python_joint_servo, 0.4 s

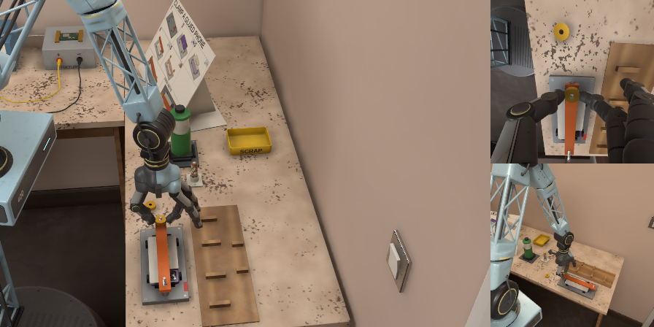R joints -16 24 -14 137 14 19 -21, 492 26 924, 1 -2 -100, 98 20 0, 25, tips 0 -26 175, 30 94 176, 0 22 178, -30 95 176. Torso joints 544. Camera 750 -1173 2114, -3 77 -64, 100 7 4
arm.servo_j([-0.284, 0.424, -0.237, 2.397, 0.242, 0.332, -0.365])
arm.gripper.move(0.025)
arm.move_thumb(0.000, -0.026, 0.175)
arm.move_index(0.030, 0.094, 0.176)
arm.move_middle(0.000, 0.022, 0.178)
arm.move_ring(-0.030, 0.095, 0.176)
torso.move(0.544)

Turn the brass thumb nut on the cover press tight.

arm.servo_j([-0.493, 0.456, -0.471, 2.400, 0.532, 0.368, 0.283])
arm.gripper.move(0.010)
arm.move_thumb(0.000, -0.017, 0.173)
arm.move_index(0.030, 0.094, 0.177)
arm.move_middle(0.000, 0.008, 0.173)
arm.move_ring(-0.030, 0.094, 0.176)
